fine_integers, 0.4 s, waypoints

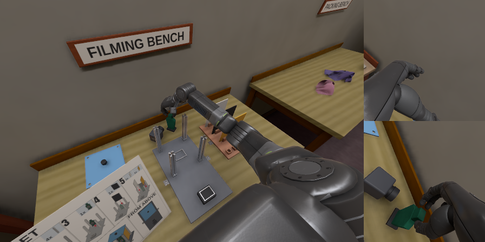R 603 -293 133, 9 -14 -99, 83 55 0, 32, tips 15 24 125, 24 71 125, 6 71 125, -10 40 66, -22 39 59. L 455 386 495, 59 -73 -34, -74 -66 12, 96, tips 15 12 123, 21 -106 124, 4 -106 125, -13 -107 122, -28 -104 102. Base. Head -31 46. Camera 61 -41 695, 59 -36 -72, -52 -85 0
60318,-29313,13265,14098,26340,-1251,3202,1509,2389,12453,2352,7090,12526,583,7092,12531,-965,4042,6556,-2162,3895,5915,45517,38640,49504,20372,-8152,13482,9600,1503,1196,12309,2112,-10565,12424,395,-10618,12530,-1256,-10690,12154,-2816,-10438,10221,0,0,0,-5462,8037

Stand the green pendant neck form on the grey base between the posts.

60214,-29484,12065,14247,26310,-1204,1759,1518,3155,12456,2352,6289,12527,582,6229,12533,-967,4050,6495,-2150,3924,5926,45460,38665,49517,20372,-8156,13500,9600,1501,1195,12310,2112,-10563,12425,394,-10616,12531,-1257,-10692,12153,-2816,-10437,10222,22,-21,-6,-5456,8038
